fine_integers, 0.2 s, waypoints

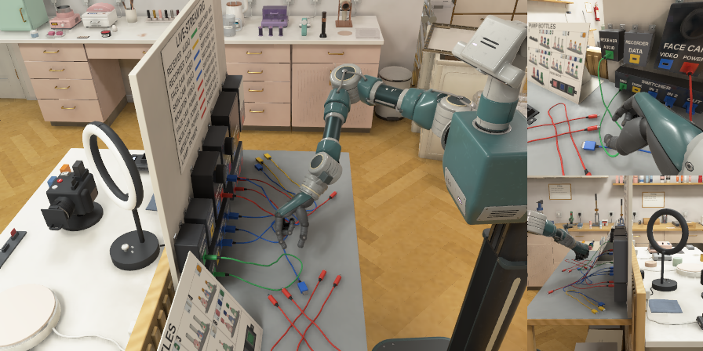R 504 4 110, -1 60 -80, 100 5 2, 16, tips 15 25 125, 15 68 126, 7 43 75, -10 40 66, -21 39 59. Base. Camera 576 896 972, 0 -81 -58, -100 3 -3
50387,394,10951,-17937,-19068,-6255,1592,1526,2457,12459,1544,6773,12578,652,4325,7465,-1018,3984,6577,-2106,3936,5921,0,0,0

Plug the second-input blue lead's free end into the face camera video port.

49347,1717,8265,-16740,-19883,-5572,1607,1521,2480,12457,1526,6805,12581,648,4321,7480,-1026,3989,6577,-2141,3937,5962,27,11,5
